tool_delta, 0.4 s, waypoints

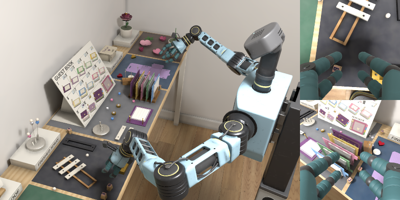R 120 936 1685, -78 59 -23, -28 0 96, 33, tips 19 -24 131, 19 24 131, -19 24 131, -19 -24 131. L -120 1063 961, -47 87 12, 24 0 97, 26, tips 19 22 131, 19 -21 131, -19 -22 131, -19 22 131. Base. Camera 1147, 3 59 81, 100 -4 0

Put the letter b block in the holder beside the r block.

R500500500500500500499t500500500i500500500m500500500r500500500 L495467517486503525500t500501500i500500500m500500500r500500500
